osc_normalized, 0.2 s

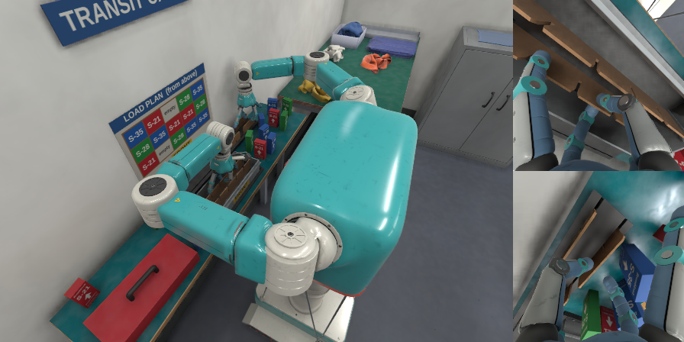R 496 -364 74, -7 0 -100, -99 14 7, 22, tips 0 -18 123, 95 0 110, 0 18 123, -95 0 110. L 406 -10 50, 7 1 -100, -99 11 -7, 0, tips 0 6 122, 75 0 122, 0 -5 122, -76 0 122. Base. Camera -2 472 744, 33 -60 -73, -88 -47 -2

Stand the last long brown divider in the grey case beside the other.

[-0.008, 0.000, -0.059, 0.000, -0.030, 0.000, 0.81, 0.000, 0.027, 0.003, 0.000, 0.000, 0.000, 0.000, -0.035, 0.003, 0.000, 0.000, 0.000, -0.001, 0.000, 0.003, 0.000, 0.000, 0.000, 0.99, 0.000, 0.068, 0.037, 0.000, 0.000, 0.000, 0.000, -0.085, 0.056, 0.000, 0.000, 0.000, 0.000, 0.000, 0.000]
